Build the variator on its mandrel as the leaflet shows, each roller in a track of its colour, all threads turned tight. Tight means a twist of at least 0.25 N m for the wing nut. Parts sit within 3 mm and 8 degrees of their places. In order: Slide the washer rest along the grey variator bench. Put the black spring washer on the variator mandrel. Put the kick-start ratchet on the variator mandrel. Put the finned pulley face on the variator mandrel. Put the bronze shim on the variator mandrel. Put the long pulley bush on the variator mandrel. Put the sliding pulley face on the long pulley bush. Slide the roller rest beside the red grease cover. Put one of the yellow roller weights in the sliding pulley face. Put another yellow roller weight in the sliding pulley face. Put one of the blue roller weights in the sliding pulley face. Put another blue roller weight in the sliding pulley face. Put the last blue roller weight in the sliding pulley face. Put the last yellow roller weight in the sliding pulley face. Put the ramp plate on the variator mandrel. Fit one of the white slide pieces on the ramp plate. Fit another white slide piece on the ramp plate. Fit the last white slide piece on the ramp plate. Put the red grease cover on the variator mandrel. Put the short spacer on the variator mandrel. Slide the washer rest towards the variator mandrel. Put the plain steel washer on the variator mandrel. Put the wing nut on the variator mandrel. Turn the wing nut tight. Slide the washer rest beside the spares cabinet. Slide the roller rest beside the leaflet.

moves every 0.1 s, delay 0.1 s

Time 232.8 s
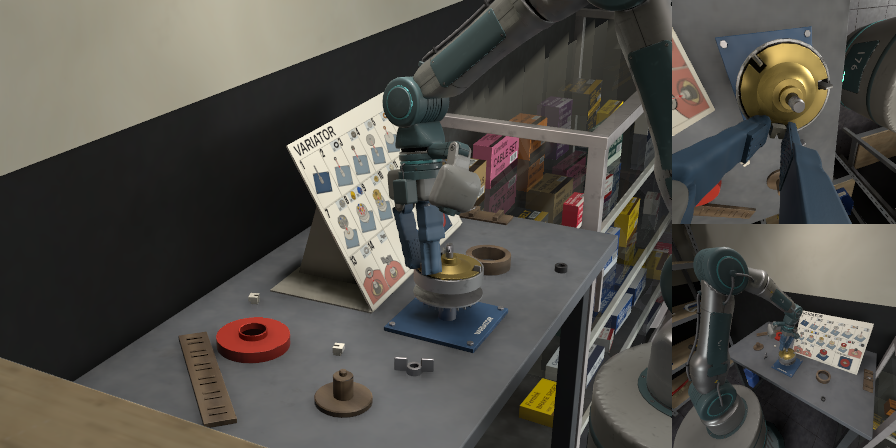C522 R535655577508596472556472422018e590537548

hold
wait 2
R501498499
R501497499
R501497500
hold
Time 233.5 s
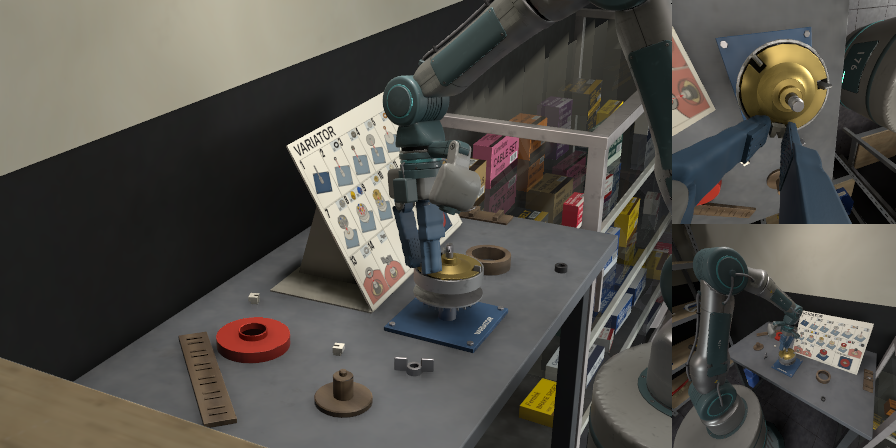C522 R535654578508596472556472422018e590536548

hold
hold
R501498499500500500494
hold
hold
hold
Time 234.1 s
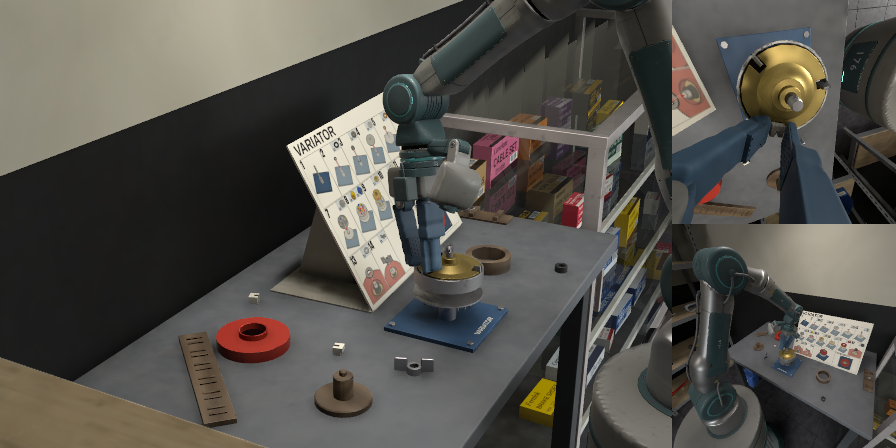C522 R535654578508596472556472422015e590536548

hold
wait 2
R501498500
R501498499
hold
R501498498
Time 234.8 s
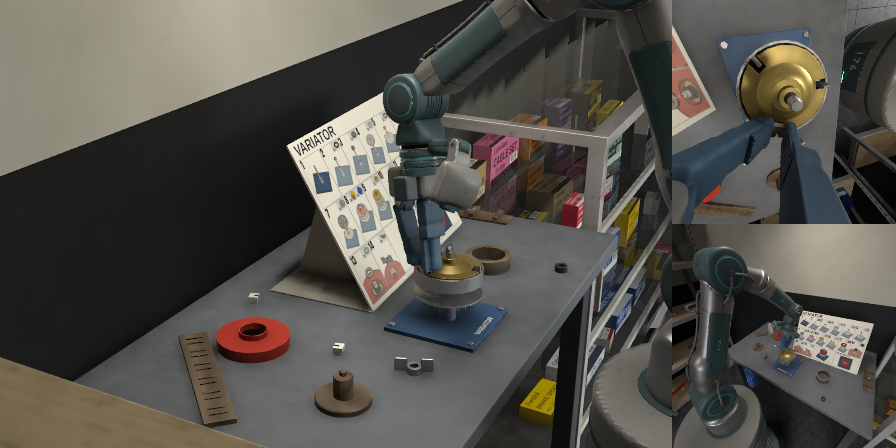C522 R535654578508596472556472422014e591536548

hold
hold
hold
R502499499
hold
hold
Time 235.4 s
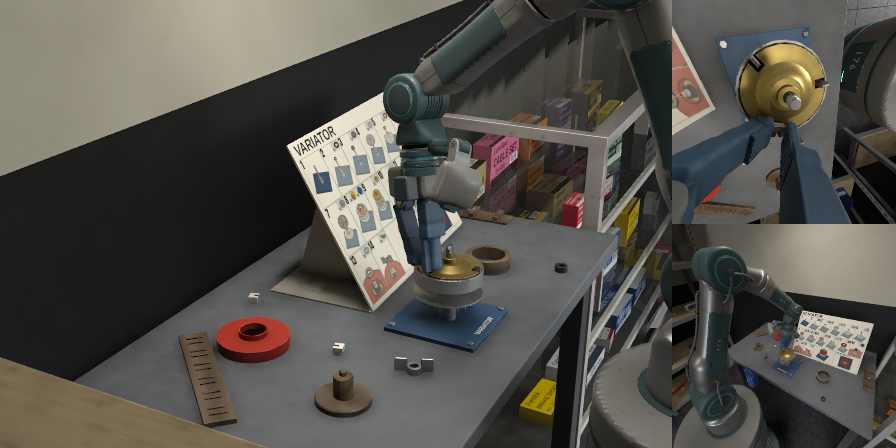C522 R535654577508596472556472422014e591536547

hold
R502499499
hold
R502500499
R501501499
hold
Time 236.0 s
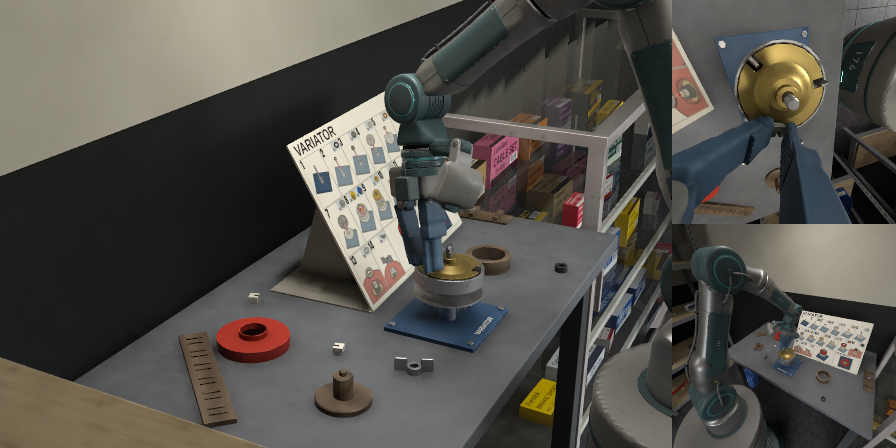C522 R535654577508596472556472422014e591536547

hold
hold
hold
R501501500
hold
hold
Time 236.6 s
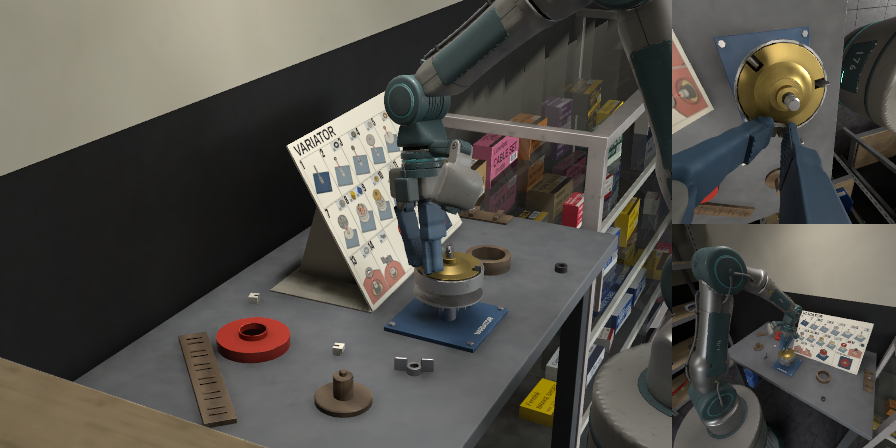C522 R535654577508596472556472422014e591536547

hold
R502499499
R502497499
R501497500
hold
hold
